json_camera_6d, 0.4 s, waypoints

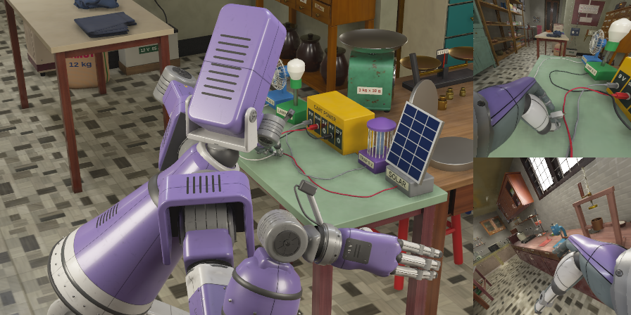R 272 151 1268, 62 15 77, 75 15 -64, 96, tips 15 -12 123, 21 106 124, 4 106 125, -13 107 122. L 116 -19 2342, 45 52 72, 70 29 -65, 12, tips 15 -28 124, 15 -66 125, 6 -43 74, -10 -40 66. Base. Camera 1030, -3 -90 -44
{"right": {"position": [0.272, 0.151, 1.268], "rotation": [0.215, -0.977, 0.017, 0.754, 0.155, -0.638], "gripper": 0.096, "thumb": [0.015, -0.012, 0.123], "index": [0.021, 0.106, 0.124], "middle": [0.004, 0.106, 0.125], "ring": [-0.013, 0.107, 0.122]}, "left": {"position": [0.116, -0.019, 2.342], "rotation": [0.550, -0.802, 0.234, 0.703, 0.293, -0.648], "gripper": 0.012, "thumb": [0.015, -0.028, 0.124], "index": [0.015, -0.066, 0.125], "middle": [0.006, -0.043, 0.074], "ring": [-0.010, -0.040, 0.066]}, "base": [0.000, 0.000, 0.000]}

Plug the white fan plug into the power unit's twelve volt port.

{"right": {"position": [0.272, 0.151, 1.268], "rotation": [0.215, -0.977, 0.017, 0.754, 0.155, -0.638], "gripper": 0.096, "thumb": [0.015, -0.012, 0.123], "index": [0.021, 0.106, 0.124], "middle": [0.004, 0.106, 0.125], "ring": [-0.013, 0.107, 0.122]}, "left": {"position": [0.116, -0.020, 2.342], "rotation": [0.550, -0.802, 0.235, 0.703, 0.293, -0.648], "gripper": 0.002, "thumb": [0.015, -0.035, 0.124], "index": [0.016, -0.059, 0.125], "middle": [0.006, -0.043, 0.074], "ring": [-0.010, -0.040, 0.066]}, "base": [0.000, 0.000, 0.000]}
